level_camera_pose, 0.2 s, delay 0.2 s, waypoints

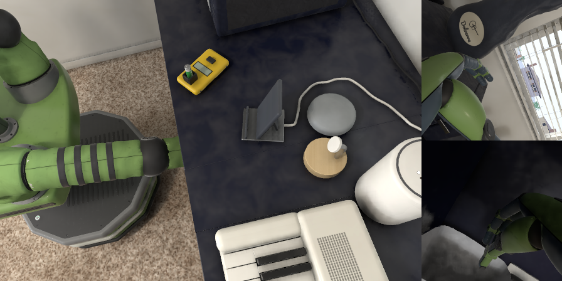R 224 1043 521, 55 81 21, 75 -59 30, 21, tips 14 23 147, 23 59 143, 5 60 144. L -167 250 666, 69 -8 -72, -72 -18 -67, 118, tips 15 27 141, 23 -110 144, 6 -110 144. Camera 1446, -10 91 41, 99 11 0
R556761380555581521575441530021t500500500i500500500m500500500 L458562416569492428428482433118t500500500i500500500m500500500

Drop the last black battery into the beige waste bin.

R554761380555581521575441530038t501488499i500511501m501510500 L458563416569492428428482433118
